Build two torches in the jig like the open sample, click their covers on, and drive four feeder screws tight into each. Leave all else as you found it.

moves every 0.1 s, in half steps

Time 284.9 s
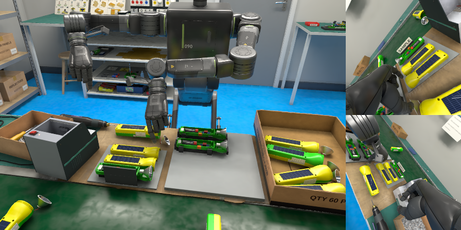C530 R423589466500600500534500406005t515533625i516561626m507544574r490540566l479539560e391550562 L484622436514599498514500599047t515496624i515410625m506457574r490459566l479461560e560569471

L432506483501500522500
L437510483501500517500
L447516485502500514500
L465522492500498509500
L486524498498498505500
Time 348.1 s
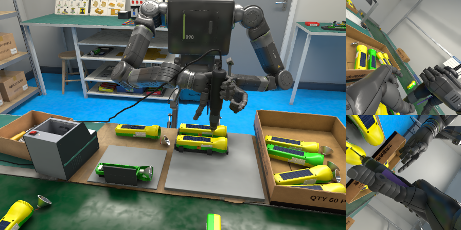C530 R546583424562508422577511562015t622503526i520535583m505531582r486530580l475531582e449594501 L548599449441505420419500559054t514501625i515406625m506456574r490460566l479461560e625611535

R501496502 L494498496t500497500i500507501
R501498502 L487500491500498500500
R501502502 L475504479500494500500t500497500i500506500
R501506502 L465506468500492500500t500497500i500503500
R501512502 L456508459501492502500t500497500i500503500
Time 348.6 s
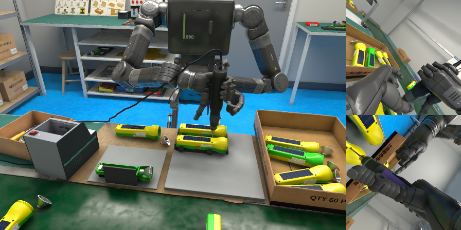C530 R546583424562508422577511562015t622503526i520535583m505531582r486530580l475531582e450594501 L544600445444505418418500557047t515497625i515413626m506456574r490460566l479461560e618614532

R500516500 L453508456501490502500i500504500
R500518500 L460508461t500497500i500504500
R500520500t500497507 L471506472500494500500i500504500
Rt501501502l499499495 L486504484t500497500i500505500
R500520500t501503498r500502495l498499495 Lt500497500
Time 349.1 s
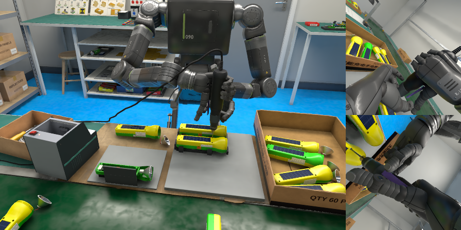C530 R547583424562509422577511562016t622502531i519535583m505531582r485530580l474531582e450593501 L536602437448505414414499552040t515493625i515419626m506456574r490460566l479461560e605617526

R500520500t500501497 Li500505500
Rt498498500 Lt500497500i500505500
Rt498496501 Lt500497500i500506500
R498520501 Lt500497500i500506500
Rt501499502 L499500498t500496500i500506500
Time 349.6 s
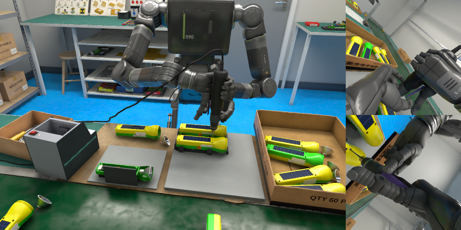C530 R547583424561510422578511562016t621502527i519535584m505531582r486531581l473531582e450593501 L536602437448505414414499552032t514489625i515427626m506456574r490460566l479461560e605617526

Rt502504497 Lt500496500i500506500
R498522501t501505497r499502495 L499502498t500495500i500501500
R498524501t499501498 L499502498t500495500
R498526501t498496503 L499504498t500494499
R498528501t499497500 L501504497t501493499i501511498r500500499
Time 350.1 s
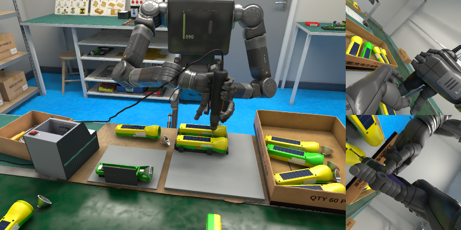C530 R547583424561510422577511562013t622505525i519535584m505531582r485531581l473531582e450593501 L536602437448505414414499552026t515483625i515428626m506456574r490460566l479461560e605617526

R498530501 L503506496t501482496i503523493m500500497r500500497l500500498
R498532501 L503506496t502471492i505533487
L501506497502500499500t502468491i505533487m500500497r500500497l501500497
R497532499 Li504532486m500500497r500500497
Lm500500497r500500497l501499497
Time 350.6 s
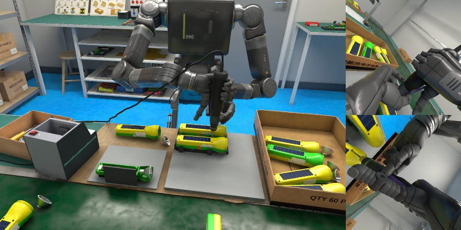C530 R547584424561510422577511562015t622503524i519535584m505531582r485531581l473532582e450593501 L536604436449506414414499551019t516479624i517433625m507456570r490460562l479461556e605617526

Lm500500497r500500497
Li504532487m500500497r500500497l500500498
Lt502471491m500500497r500499497l500500498
hold
Lm500500497r500499498l500499498
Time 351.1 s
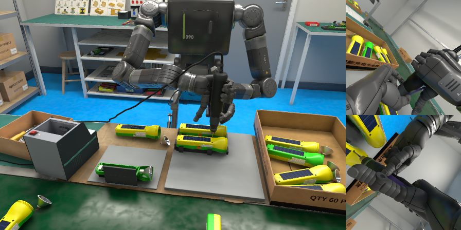C530 R547585424562510422577511562015t622503524i519535584m505531582r486531581l473532582e450594501 L536604436449506414414498551019t514479624i515433625m507456565r490459558l479460553e605617526

hold
hold
Lm500499499r499499499l500499499
hold
hold
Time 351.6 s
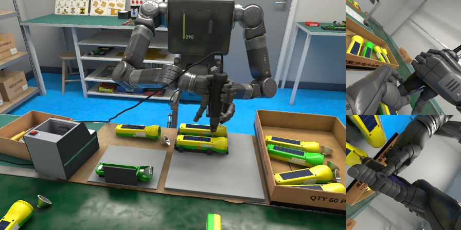C530 R547585424561510422577511562015t622503524i519535584m505531582r486531581l473532582e450594501 L536604436449506414414499551019t514479624i515433625m507455563r490458556l478459551e605617526

R499512503 Lt502482496i503520494
R497504504 L501494502t501497499i501504499
R495500504 L502494504t500501500i500499500
R495492503 L505494506t500501500i500499500
R495478504t500498507 L514492516t501498500i500499500
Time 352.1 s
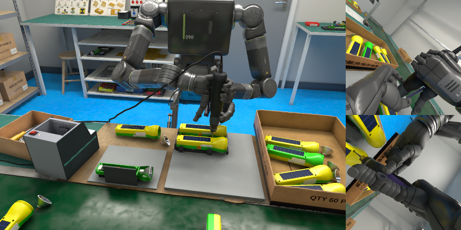C530 R546585424562510422577511562015t622503524i520535583m505531582r486531581l474532582e450594502 L536604436448505415414499552027t512485624i514431626m507455563r490458556l478458551e605617526

R495462504t501502503 L525492526t502498500i500499500
R483450510t502505498 L534490535t502501500i501491500m500501504r501501502l500501501e538492520
R463446520498502501500t501504497r500502495 L536490538t501508500i500486500m500502507r500501504l500500503
R420448536498510501500t500500495 L531490534t500513500i500483500m500502507l500501503
R382454551501514502500t497490499i500499493 L523494529t500516500i500484500m500500506r500501506l501502505
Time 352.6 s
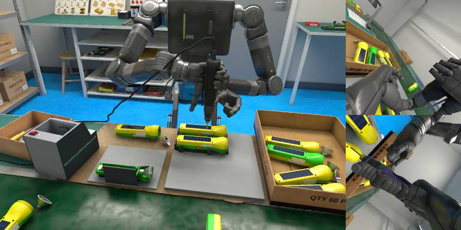C530 R538574428559507420579511560010t623508525i520535583m505531582r486532581l474532582e441591503 L544601444448506415414499552039t515491624i515417626m507457569r490459560l478459554e614616532

R362462558503516501500 L510494517t500510500i500489500m500499505l500501503
R356466552501518502500 L506496508r500500504l500500503
R355476535501522502500t500498509 L511492499500502500500r500500502l500500502
R351482521501526502500t501502507l498498495 L517488499499504498500r500500502
R352486514501528502500t502506502r499502495 L514488498497504499500l501500501
